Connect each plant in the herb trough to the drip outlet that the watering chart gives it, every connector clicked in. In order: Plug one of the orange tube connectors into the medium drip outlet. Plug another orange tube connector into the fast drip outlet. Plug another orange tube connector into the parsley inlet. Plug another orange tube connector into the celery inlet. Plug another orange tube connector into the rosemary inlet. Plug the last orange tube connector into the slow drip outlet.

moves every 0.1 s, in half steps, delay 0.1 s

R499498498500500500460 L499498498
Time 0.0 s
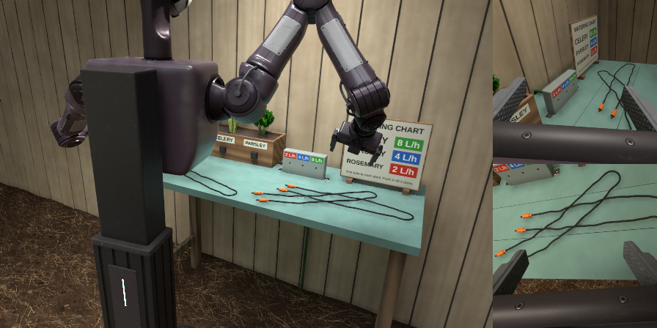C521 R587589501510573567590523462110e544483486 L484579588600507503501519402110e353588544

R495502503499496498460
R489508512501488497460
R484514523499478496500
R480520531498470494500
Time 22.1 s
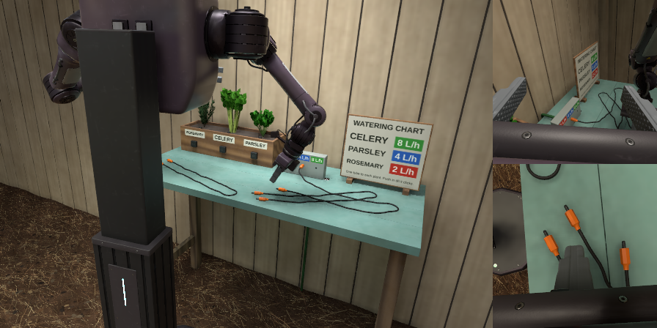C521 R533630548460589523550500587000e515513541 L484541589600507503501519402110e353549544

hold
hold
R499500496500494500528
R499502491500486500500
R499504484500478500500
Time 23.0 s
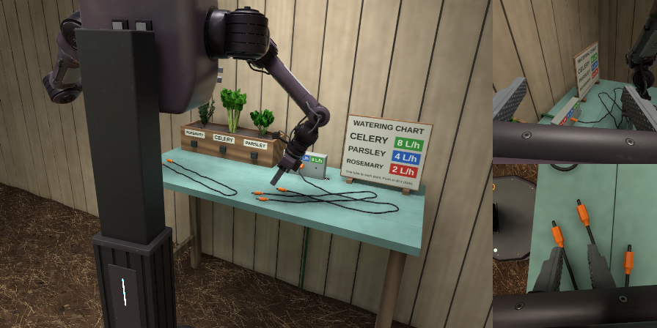C521 R534631544455588514529500596028e516515541 L484541589600507503501519402110e353549544

R499504481500472500500
R499504484500478500500
R498502487500484500500
R500500493500490500500
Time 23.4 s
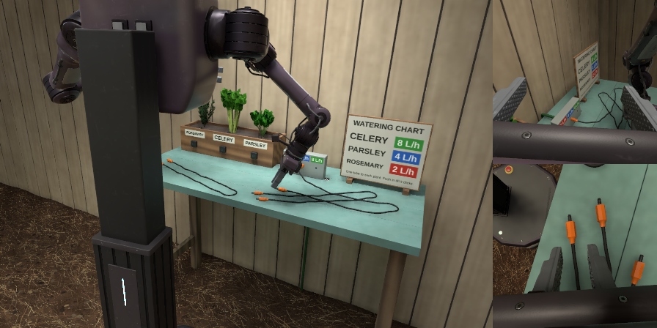C521 R533632541453588506512500599028e515518541 L484541589600507503501519402110e353549544

hold
hold
hold
R491512497
R479526497500502500500
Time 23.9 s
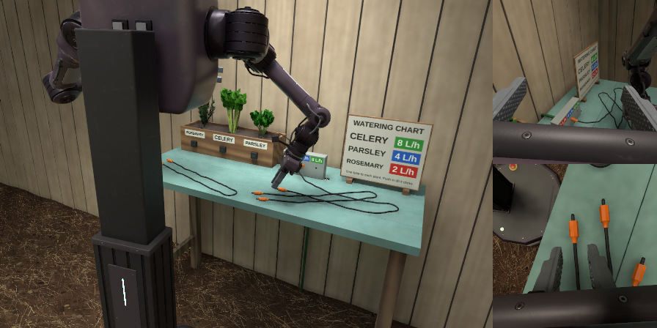C521 R533633540453588504508500600028e515519541 L484541589600507503501519402110e353549544

R466540499
R462548501
R468544500
R480532499
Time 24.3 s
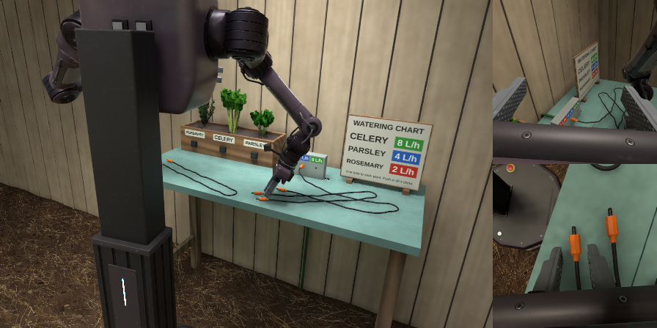C521 R526642540453588504508500600028e512524540 L484541589600507503501519402110e353549544

R489522498e509512496
R494516499501502502500
R501508497
hold
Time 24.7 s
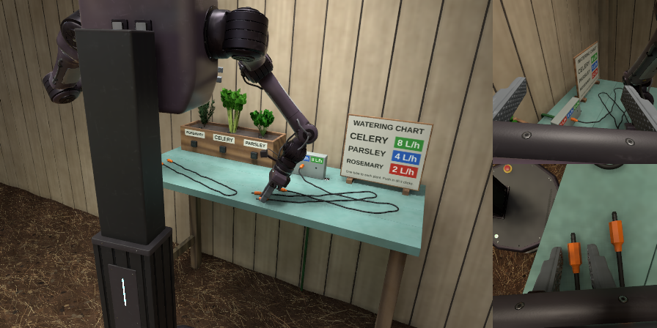C521 R524647541453588504509500600028e513527539 L484541589600507503501519402110e353549544

R501498497500500500472
hold
hold
hold
hold
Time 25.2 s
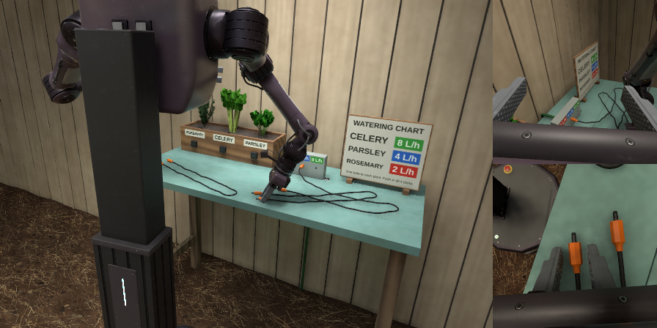C521 R524647540452588504509500600028e513527539 L484541589600507503501519402110e353549544

hold
hold
R499500498
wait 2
R499484498500506500500
R500468500500514500500
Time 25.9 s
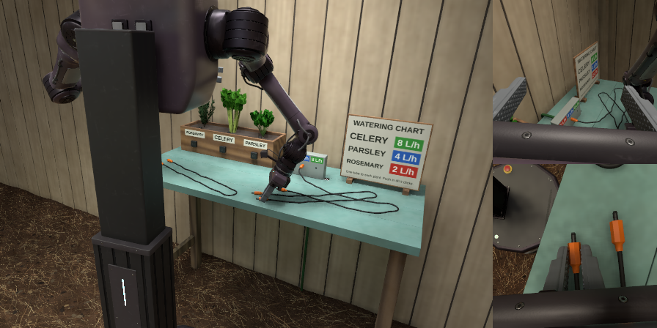C521 R524647540452588505510500600013e513527539 L484541589600507503501519402110e353549544

R507456507500522500500
R516454513501528502500
R525458519501532502500
R531464525500536500500
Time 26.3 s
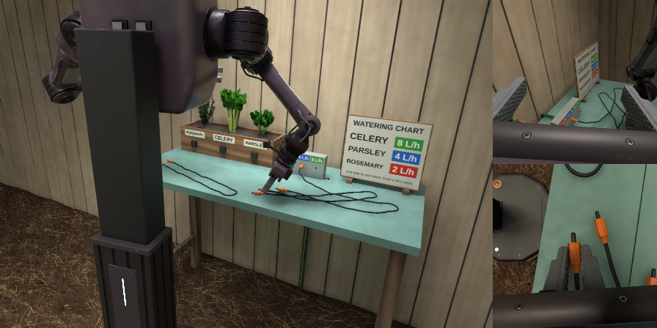C521 R526638543454588513528500596013e513520541 L484541589600507503501519402110e353549544

R533466528500536500500
R535468530500536500500
R535470530500536500500
R537472530502536499500
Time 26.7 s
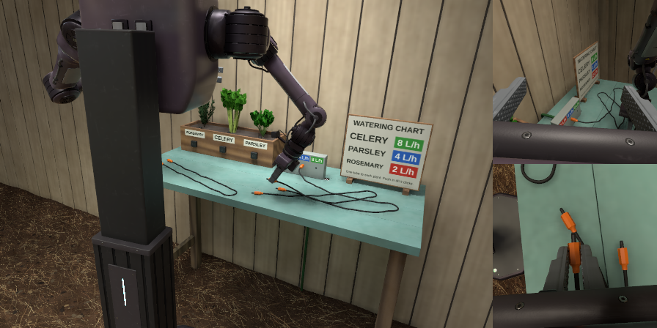C521 R534630550459588525553500585013e516513541 L484541589600507503501519402110e353549544

R537478530502536499500
R536484529500536500500
R533490528500536500500e497492502
R531494525500536500500e491502501
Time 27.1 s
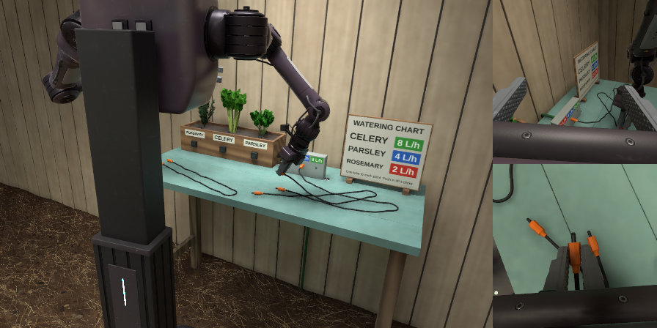C521 R542626557468588536575500566013e519508541 L484541589600507503501519402110e353549544

R531496525502536499500e489500502
R534498525502536499500e488502503
R536502524500536500500e492502503
R537504526500536500500e501496502
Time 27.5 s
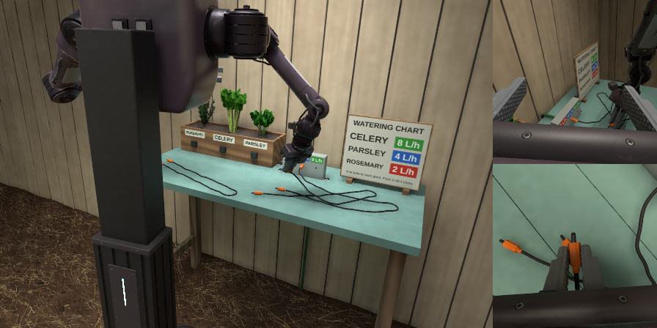C521 R549626563479588543590500543013e517508542 L484541589600507503501519402110e353549544

R537502526502536499500
R536502524502536499500e494498502
R534502525500536500500e486502505
R533504524499536498500e491498501
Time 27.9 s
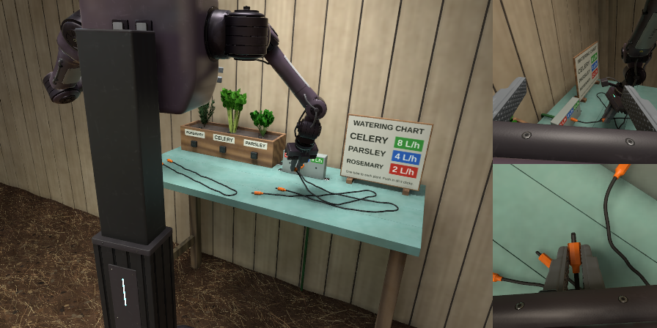C521 R557627569492587548599500517013e516507542 L484541589600507503501519402110e353549544

R532504522499536498500e497494499
R533506521500536500500e498500501
R540514526500536500500e496516501
R547520531500536500500e494534499
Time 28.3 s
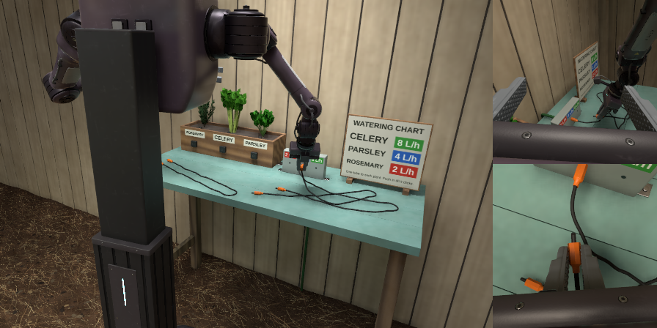C521 R565629574505588548599500489013e515507542 L484541589600507503501519402110e353549543

R546524532501536497500e496538498
R540524531501536497500e501536497
R537518533500530500500e499540496
R534516535500524500500e503544493
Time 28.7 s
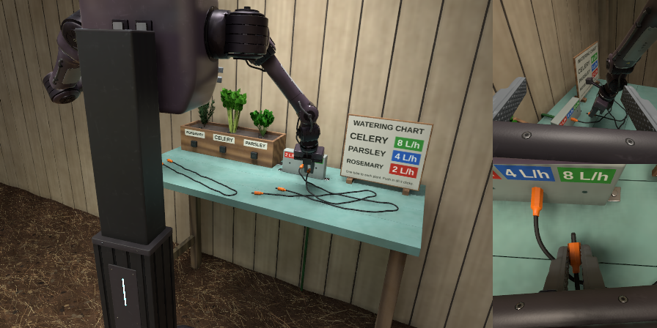C521 R575634582518588545593500463013e514513541 L484541589600507503501519402110e353549544

R525510534502516499500e510534493
R518506527502510499500e506528494
hold
R501498502
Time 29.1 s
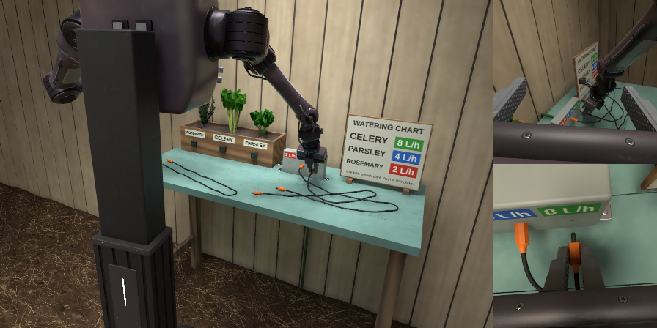C521 R580637589522588543589500453013e515520540 L484541589600507503501519402110e353549544

hold
R501498497
hold
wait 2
R503498505498500501500
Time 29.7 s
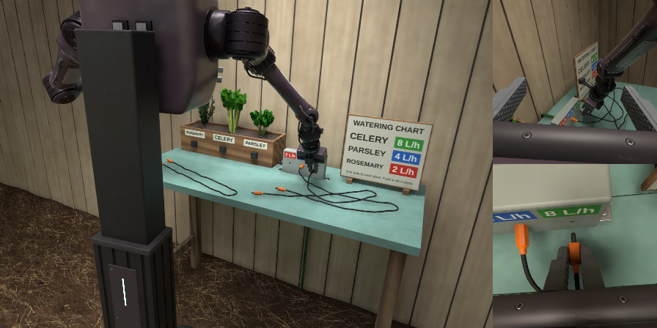C521 R580637589523588543589500453013e515521540 L484541589600507503501519402110e353550544

R505496511498502501500e507514496
R508496512e504518495
R505500511e506516494
R506498508
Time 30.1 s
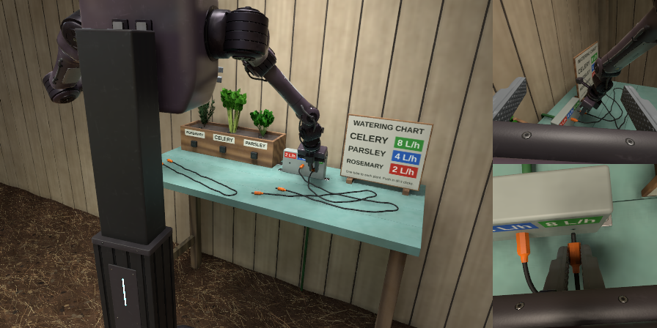C521 R581636592522588542588500453013e515523540 L484540589600507503501519402110e353549544

R506498508
R504498507
hold
hold
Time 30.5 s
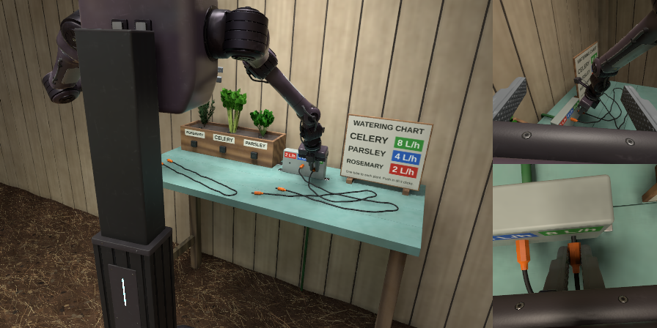C521 R582637593522588541588500453013e516524539 L484540588600507503501519402110e353549544

R506496508
R509494513
R510494515
R511494517e508514494
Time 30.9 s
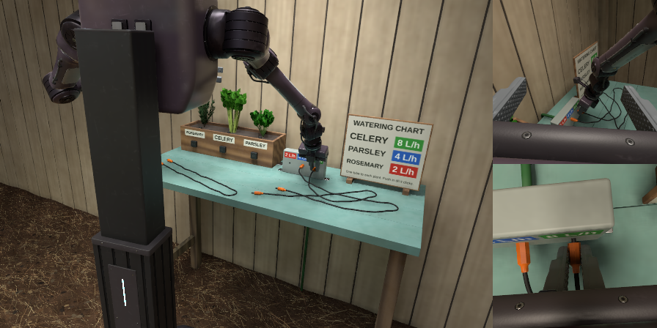C521 R582637594522589541588500453013e517524539 L484541589600507503501519402110e353549544

R511494517
hold
R504496507
R502496499
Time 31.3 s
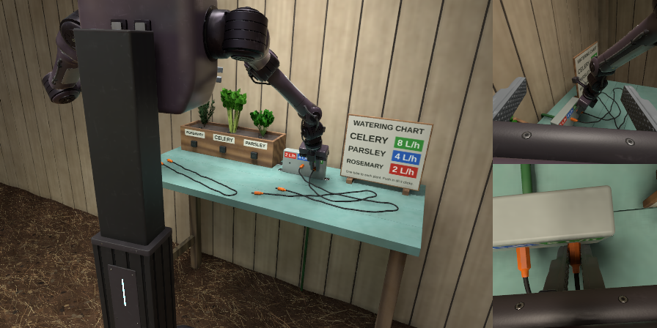C521 R583637595522589540588500453013e518525538 L484541589600507503501519402110e353549544

R499498496e493508500
R498498494e492508498
hold
hold
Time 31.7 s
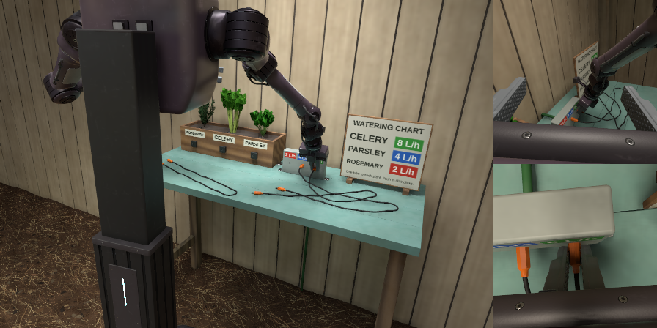C521 R583637595522588542588500453013e516526539 L484541589600507503501519402110e353549544

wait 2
R498498494500500500515 L499498496500500500460
L499498496500500500460
L498498497500500500460
hold
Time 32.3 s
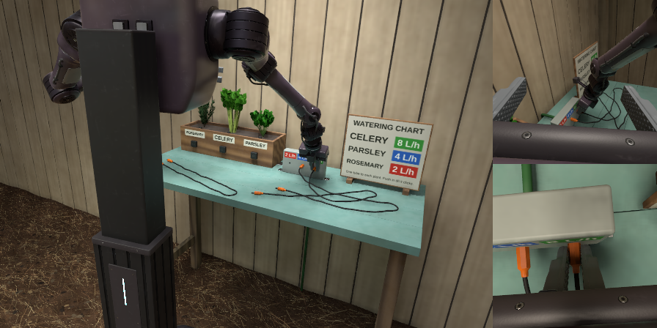C521 R583637595522588542588500453013e516526539 L484541589600507503501519402110e353549543

hold
L501500497500500500460
L502500499500500500460
L502498499500500500460
